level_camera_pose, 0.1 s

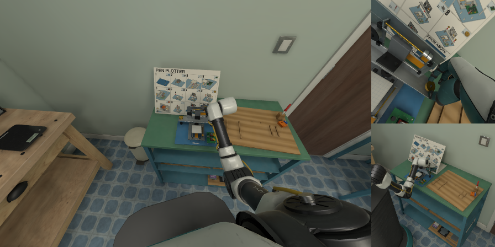R 175 580 530, 0 100 -1, 2 1 100, 7, tips 8 32 124, 21 63 125, 6 45 81, -10 41 72, -21 39 64. Base. Head -15 48. Camera 655, 0 76 65, 100 -1 0
R544645383500600499502501600007t500500500i500500500m500500500r500500500l500500500 B500500500 E500500

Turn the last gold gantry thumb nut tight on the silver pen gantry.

R544645383500600499502501600000t511510497i496492498r500500499
